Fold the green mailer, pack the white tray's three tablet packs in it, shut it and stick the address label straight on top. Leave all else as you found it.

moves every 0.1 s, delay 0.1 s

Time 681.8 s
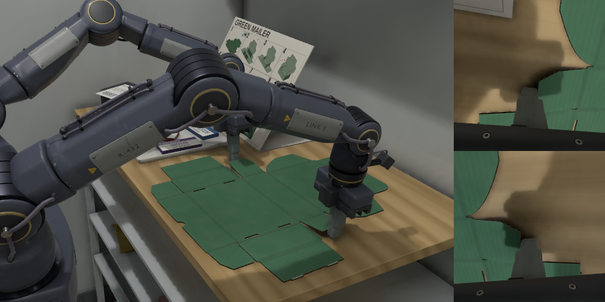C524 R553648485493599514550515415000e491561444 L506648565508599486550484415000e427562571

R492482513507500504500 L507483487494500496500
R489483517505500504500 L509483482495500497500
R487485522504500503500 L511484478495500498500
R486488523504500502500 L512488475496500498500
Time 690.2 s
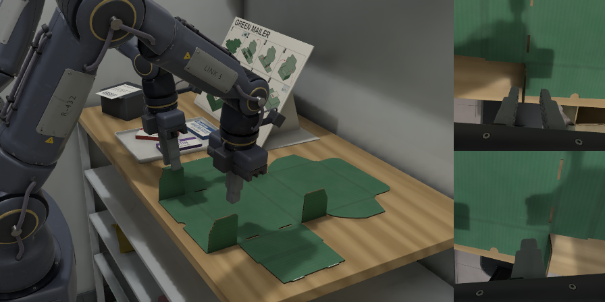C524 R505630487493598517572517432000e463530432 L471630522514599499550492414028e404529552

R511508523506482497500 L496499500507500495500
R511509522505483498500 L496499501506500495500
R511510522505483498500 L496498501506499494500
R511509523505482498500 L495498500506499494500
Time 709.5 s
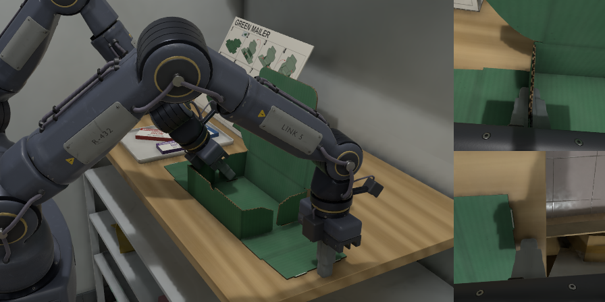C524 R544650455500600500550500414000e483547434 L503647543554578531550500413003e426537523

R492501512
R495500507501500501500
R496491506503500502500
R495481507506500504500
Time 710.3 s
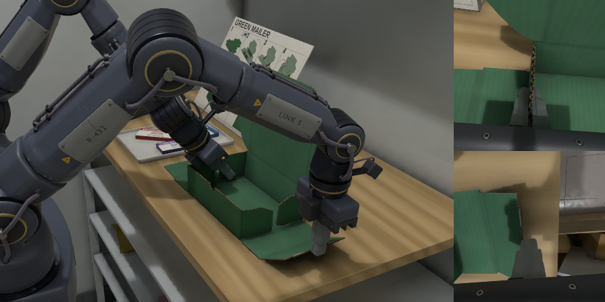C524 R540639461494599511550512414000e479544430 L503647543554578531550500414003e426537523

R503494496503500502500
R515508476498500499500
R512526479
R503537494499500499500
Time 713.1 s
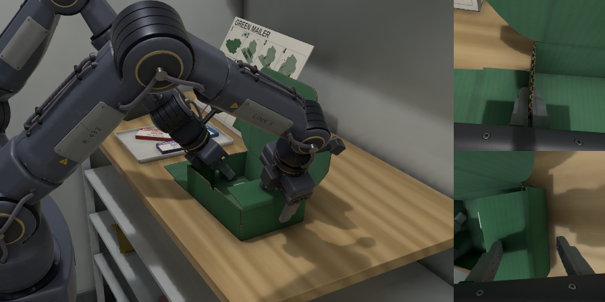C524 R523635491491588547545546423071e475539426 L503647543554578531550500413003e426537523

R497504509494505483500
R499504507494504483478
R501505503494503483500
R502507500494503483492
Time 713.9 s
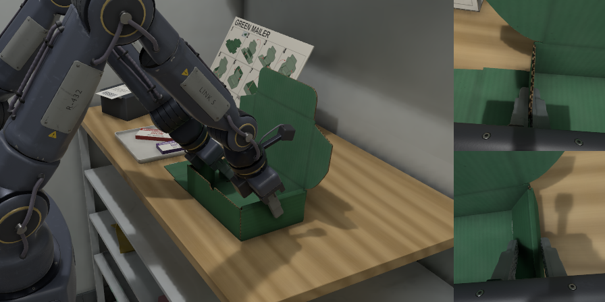C524 R524640493541586532551507414029e461529444 L503647543554578531550500413003e426537523

R503507496497500489490
R502504497498500497487
R503502496499501500500
R502499497
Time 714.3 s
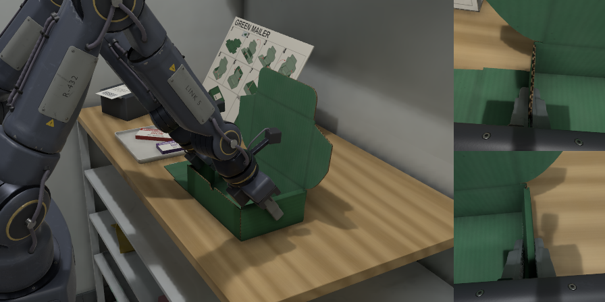C524 R525642491550582529551500414012e458529452 L503647543554578531550500413003e426537523

R502498498
R501497498500500500495
hold
R501498498
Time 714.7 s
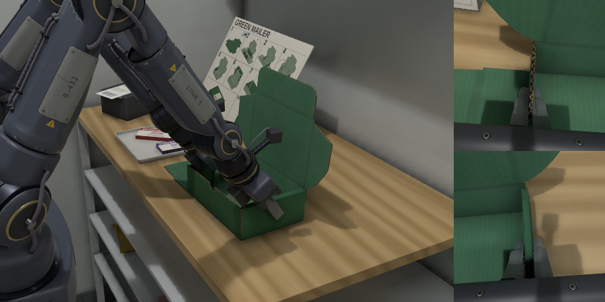C524 R526641491549582530551500414009e458529451 L503647543554578531550500413003e426537523

hold
hold
hold
hold
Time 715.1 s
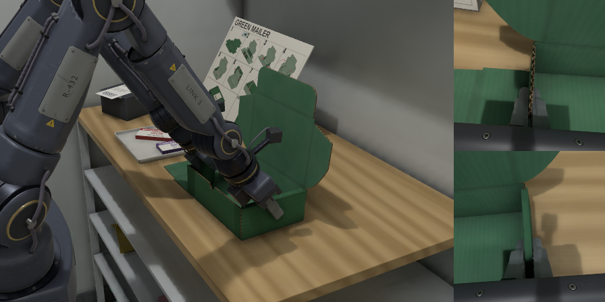C524 R526641491550582529551500414008e458529451 L503647543554578531550500413003e426537523

hold
hold
hold
R500505499 L498509499500500501514
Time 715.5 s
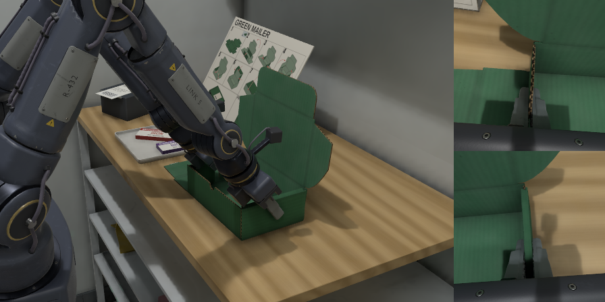C524 R526641491550582529551500414008e458529452 L503647543554578531550500413003e426537523

R500512500 L497506499
R500516501500500501500 L495490497500500501500
R500523501 L493471495
R500527501501500499506 L494456496
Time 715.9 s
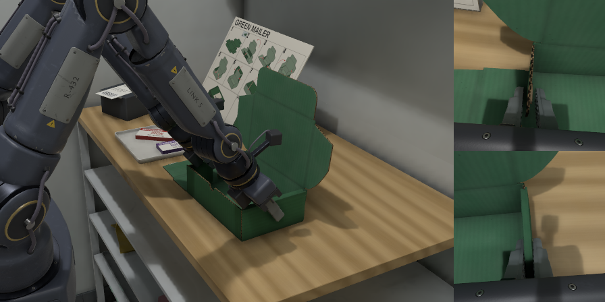C524 R526643491551581530551500414009e460530453 L501641542553579531550500413017e421533526

R499528501502500498500 L493459499500500501494
R499523500501500499500 L486471509496500507500
R501500500501500499500 L502512500500500500500
hold
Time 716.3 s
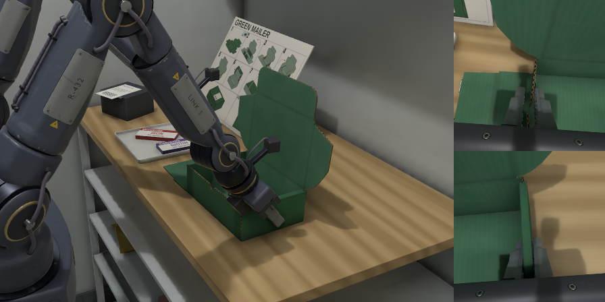C524 R526645492552580531551500414009e460531454 L499632544552580530550500413011e415530532

R502499499
hold
hold
R498501500 L499496499500500499506
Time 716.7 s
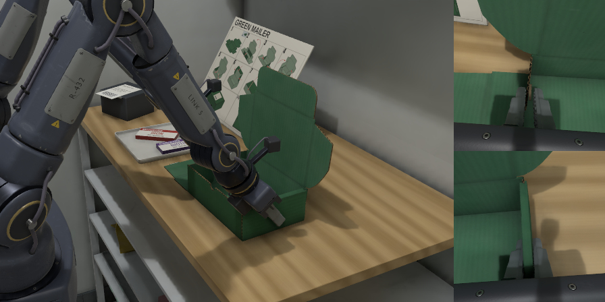C524 R527645492553579531551500414008e460531455 L500634542553579531550500413011e416530529

R498503500 L498491499
R497504500 L498489499
R497506500501500499500 L496489501499500501497
L488490510496500506500
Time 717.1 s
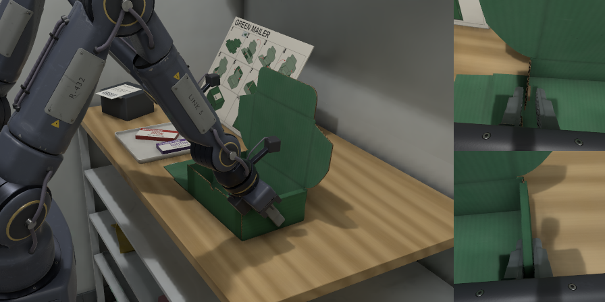C524 R526645492552580531551500414009e461531455 L500630542553579530550500413017e413528531

L478491521493499512490
L474496528491499515500
L474501529490500516484
L476504528491500516500
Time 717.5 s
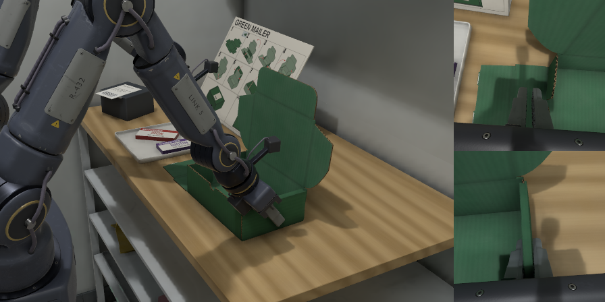C524 R526645492552580531552500414008e461531454 L490628552535591520551499414000e406529549

R497506499500500499500 L475504529491500516500
R497506499499500501500 L475507528490500516500
R497506497498500503500 L478512526491500516500
R501506490498500504500 L483524521492499515500
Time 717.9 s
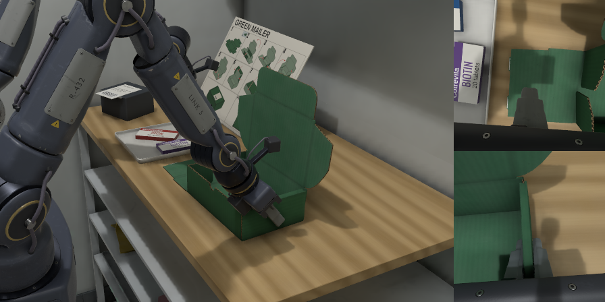C524 R526646492551580531552500414009e461531454 L479632565512599506551499414000e405534560

R506506483 L489534513493499512500
R506508484 L494535507496500507500
R501510492 L498530503
R499510495 L499524501e510512506
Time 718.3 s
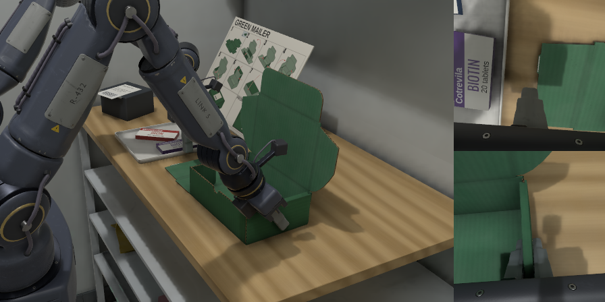C524 R528646489550581531552501415009e463532449 L476646569500600499551499414000e413542565

L500516499e506508505
L500508499
hold
hold
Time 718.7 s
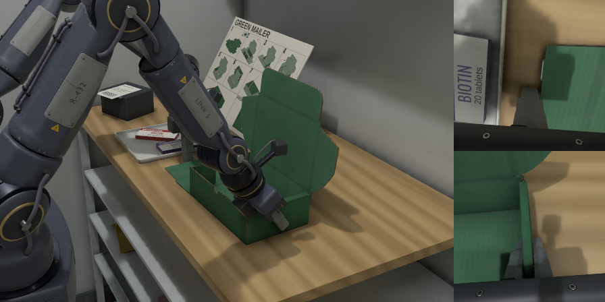C524 R528646488550581531552501415009e464532449 L476650569501600500551499414000e414544567

R499505495499501501510
R499501495499501501497
R499500495
R500500498499500500491
hold
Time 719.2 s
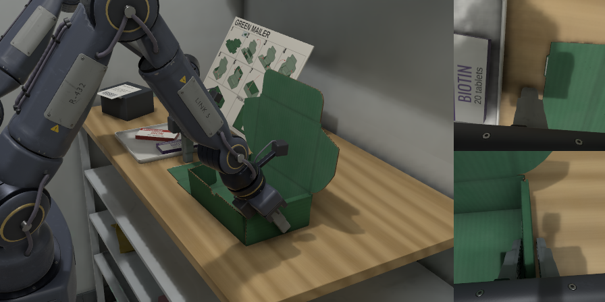C524 R528646487549582530551500414009e463531449 L476650569500600500551500414000e414544566

hold
R499502500
R500503500500500500497
R500505500500500500506
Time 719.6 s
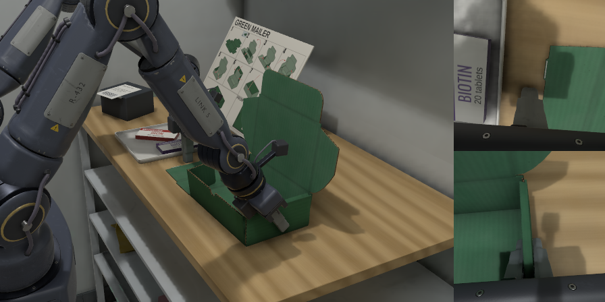C524 R528646487549582529552500414009e463531449 L476650569500600500551500414000e414544566

R500507500
R500512500502500497500
R500517500503500495500
R500518500
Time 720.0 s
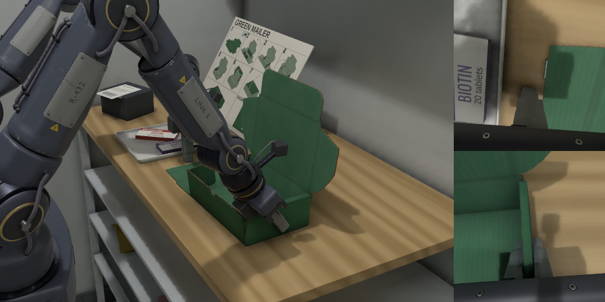C524 R528646487551581530551500414009e464532450 L476650569501600500551500414000e414544567

R500518500502500497500
R500518500502500497500
hold
hold
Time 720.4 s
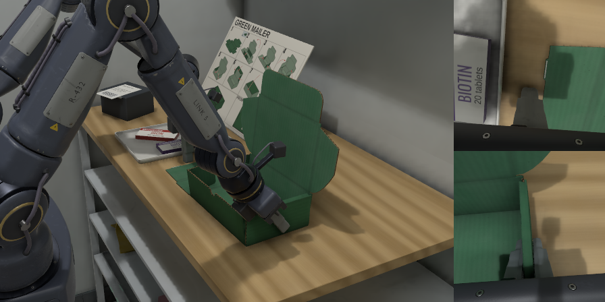C524 R528646487552580531551500414009e464532450 L476650569501600500551500414000e414544567

R499517500501500498500
R499513500500500501500
R499509499498500503500
R499508499
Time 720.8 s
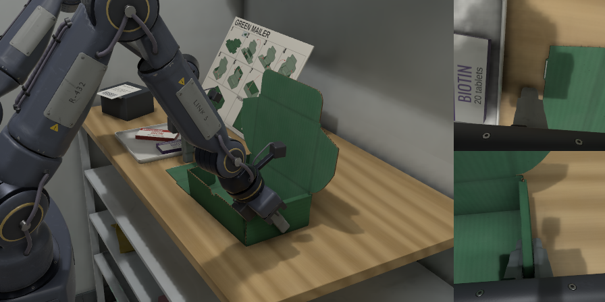C524 R528646487551581530551500414009e463532450 L476650569500600500551500414000e414544567

hold
R499507500
hold
R499507500500500501510
hold
R499508500500500500500
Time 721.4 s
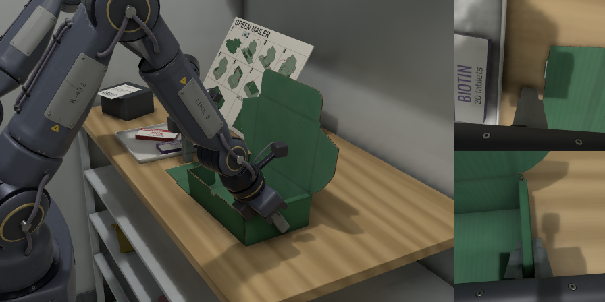C524 R528646487550582530551500414009e464532449 L476650569500600500551500414000e414544567

R500510500501500498500
R500512501503500495500
R500514500503500494491
R499516500503500494500
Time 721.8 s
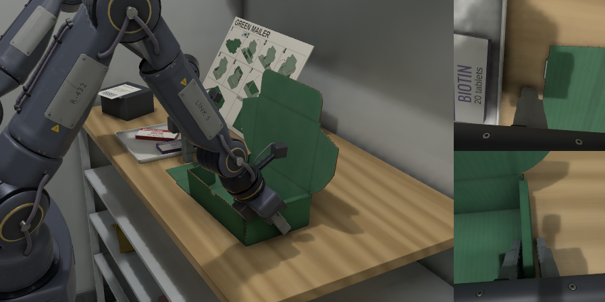C524 R528646488551580532552501414019e464532450 L476650569500600500551500414000e414544567

R499517499
hold
hold
hold
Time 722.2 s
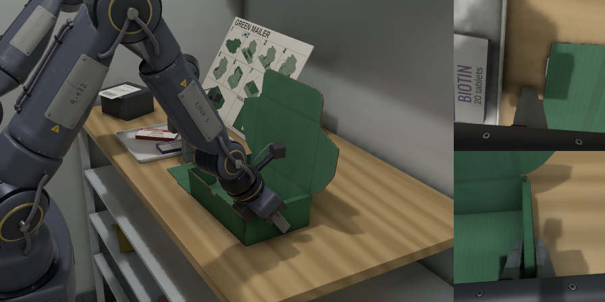C524 R528646488552579532552501415013e464532450 L476650569501600500551500414000e414544567

R499517499502501496496
hold
hold
R498508499500501500500
R497500498498501503492
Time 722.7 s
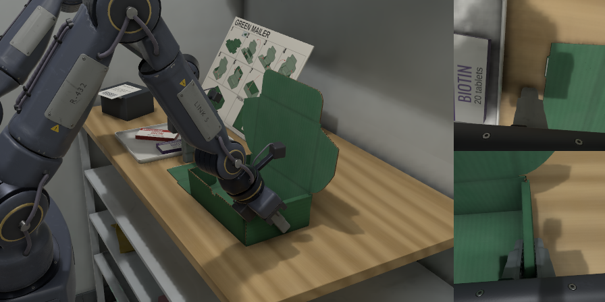C524 R528646488551580531551501414010e464532450 L476650569500600500551500414000e414544567

R497498499498499502497
hold
R499504500
R500510500
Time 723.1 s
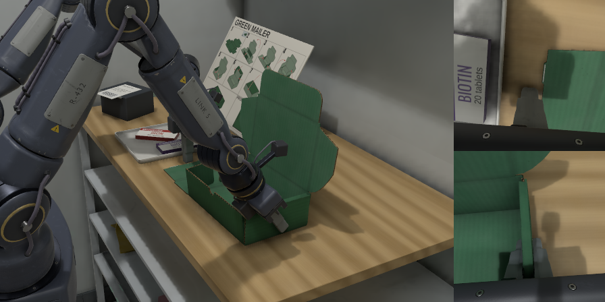C524 R528646488549582530552500415009e463532449 L476650569500600500551500414000e414544566

R499513500501500499500
R500516500502500497500
R501516500504500493500
R501515500506500491497
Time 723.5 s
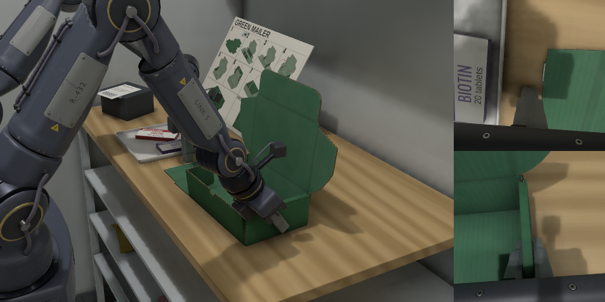C524 R528646488552579532552500415009e464532451 L476650569501600500551500414000e414544567

R501515500507500489500
R501515500507501488505e509516525
R500517499506501491500e510516524
Re512515520
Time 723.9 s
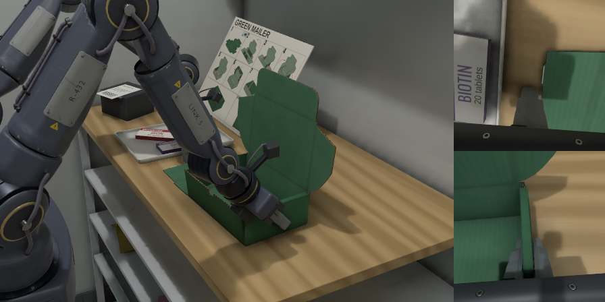C524 R529645488559572536553500415009e463532452 L476650569501600500551500414000e414544567

R499521498
hold
hold
hold
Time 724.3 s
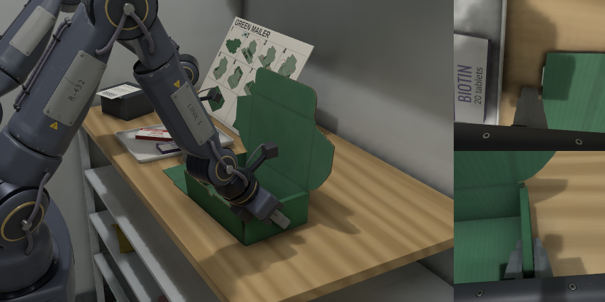C524 R529645488559572537553500415009e463532453 L476650569501600500551500414000e414544567

hold
hold
hold
hold
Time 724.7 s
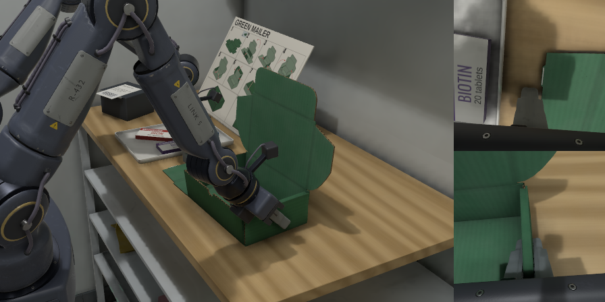C524 R529645489559572537553500415009e463532453 L476650569501600500551499414000e414544567

hold
R499521498502501497500
R497519498499500501500
R496516498497500505500 L500503498
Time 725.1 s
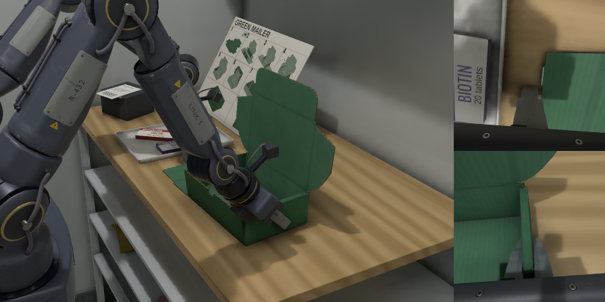C524 R529645489556575535553500415009e463532452 L476650569500600500551500414000e414544567

R495512498497500506500 L498502491500499500500
R496509499497500506500 L496502485500498500500
R497508499498500504500 L497502486500498500500
L498500492
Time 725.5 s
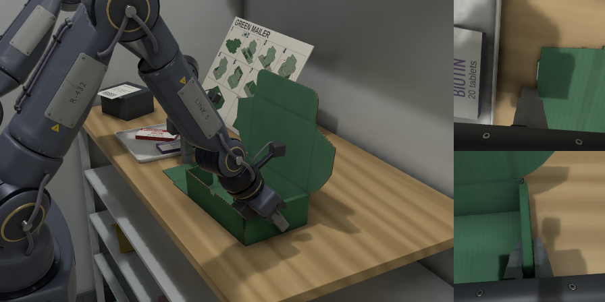C524 R528646488551580531553500415009e463532450 L476650567500600501553500415000e414543565

R498506500 L499491492497500498500
L501481491494500496500
R498506500 L505476489492500495500
L507476486492501495500
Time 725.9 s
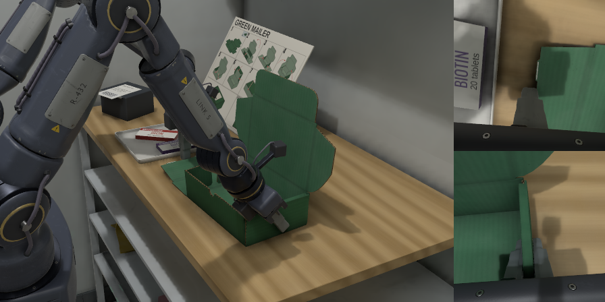C524 R528646488550580532554500416009e464532449 L476644565504600494554493416000e409540566

L510479482493501495500
L509483484493500496500
L496495503497500499500
L483510524502500501500
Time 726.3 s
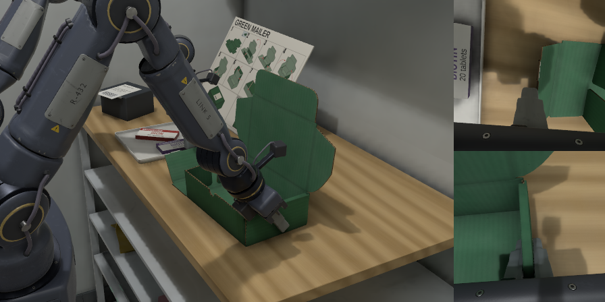C524 R528646488550580532554500416009e464532449 L477637562508599487553485417000e405539567

L486527521503500501500
L496537506
L502526495
L504507491499500499500
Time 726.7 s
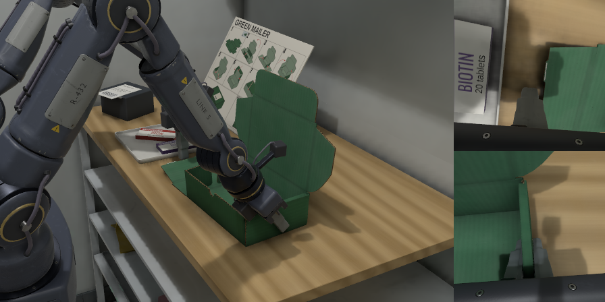C524 R528646488550581532554500416009e464532449 L474650567507599490553488416000e409543570

L506488488497500498500
L508479486494500496500
L511476482493501495500
L514478477493501496500
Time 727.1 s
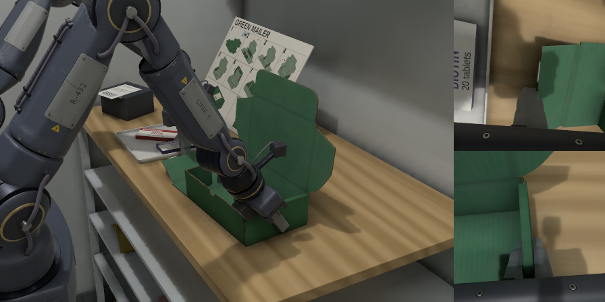C524 R528646488550581532554500416009e464532449 L477642562511598483552480417000e406541570

L517486473493500496500
L516493473494500496514
L512489479494500496500
L509482484493500496536
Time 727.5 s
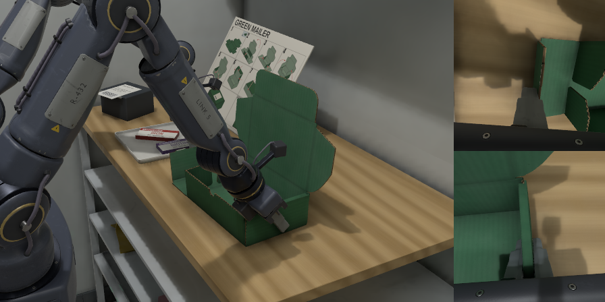C524 R528646488550581532554500416009e464532449 L483637552517595475551469420000e406540569

L508481485493500495500
L509486484493501495540
L510492481492501495535e500507508
L510497481492500496534
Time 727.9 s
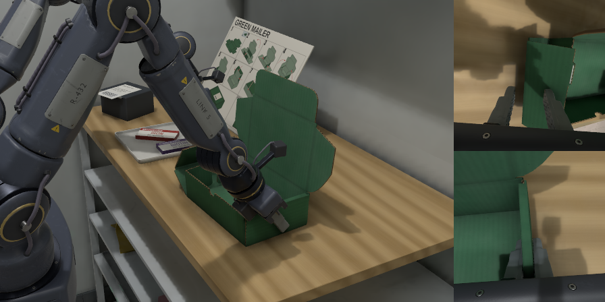C524 R528646488550581532554500416009e464532449 L488631545523590464548457423052e405541571

L506500489495500497500
hold
L500500499500500500500
L501501497500500500500
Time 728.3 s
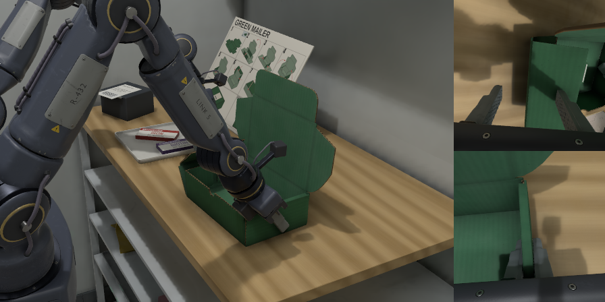C524 R528646488550581532554500416009e464532449 L489630543526588460547453426072e405542572

L506504489498500498500
L511506480497499496500
L513508478503496494500
L511509480510494493492
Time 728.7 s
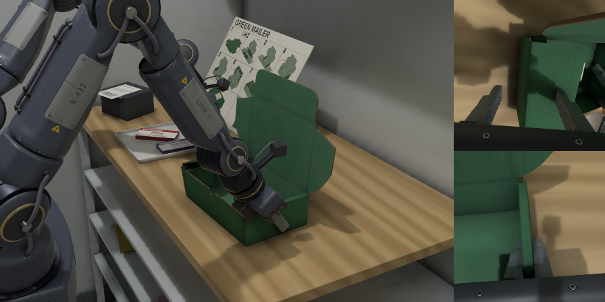C524 R528646488550581532554500416009e464532449 L494633536532586461546450427072e408543570

L508507485514494494500
L507505490516494496484
L506504494517495497500
L506504498518496498485
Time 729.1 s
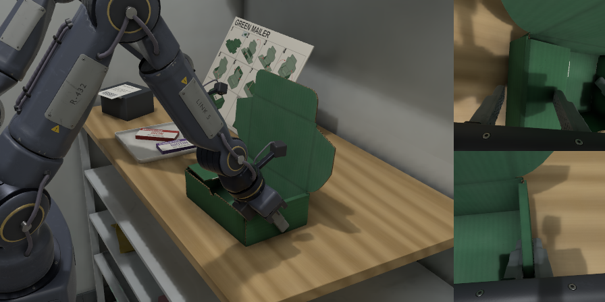C524 R528646488550581531554500416009e464532449 L497635531541590484550463421056e413535554

L505506502518497498500
L504508504518497497492
L503509506518497496500
L504509507519498496490
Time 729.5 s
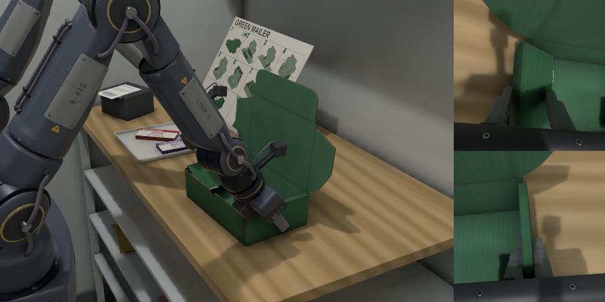C524 R528646488550581531553500415009e464532449 L499639532545589510552483416042e418531532

L503509508519498496486
L502508507517499496490
L500506507510499497490
L499505507503500499490
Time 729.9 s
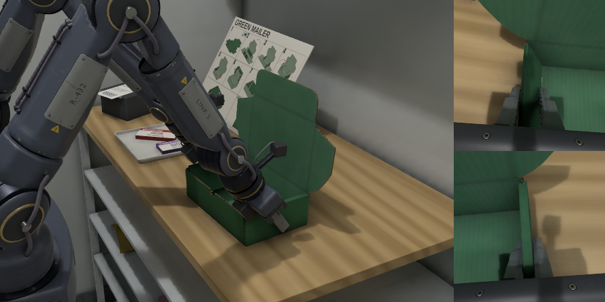C524 R528646488550581531553500415009e464532450 L500641535549582530553499415022e421534508

L498503507501500500490
L497500506500500500491
L497498505500499501492
L497498505501499501493
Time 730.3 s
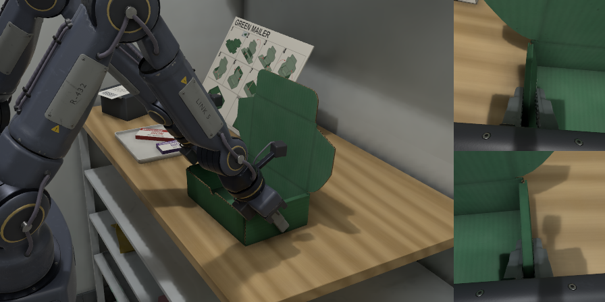C524 R528646488550581531553500415009e463532450 L500641536549582530553499415014e420534508

hold
hold
hold
L498500503
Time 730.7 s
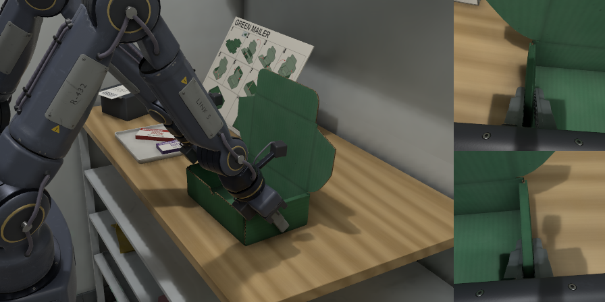C524 R528646488550581531553500415009e463532449 L500641536549581530553500415012e420534508

L498500503500499500490
hold
L498500502500500500497
hold
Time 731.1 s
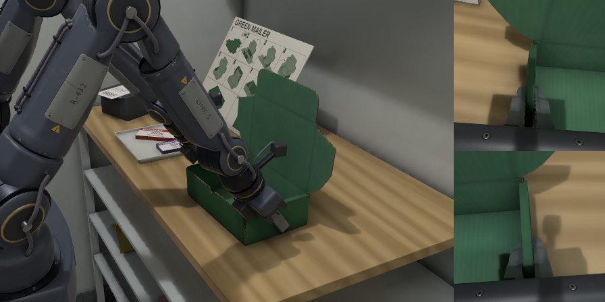C524 R528646488550581531553500415009e463532450 L500641536549581530553500415009e420534508

L499499502
L499499502
hold
hold
